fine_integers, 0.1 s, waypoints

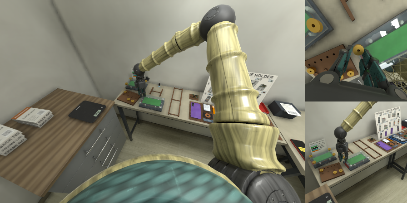R 789 -154 69, 0 0 -100, -100 -9 1, 31. Base. Head -19 46. Camera 127 -25 664, 66 -23 -72, -33 -95 0
78850,-15407,6901,23166,-21127,-13,3060,0,0,0,-3312,8025

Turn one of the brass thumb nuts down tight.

78832,-19189,6924,23088,-21289,-31,3060,11,1,5,-3288,8023
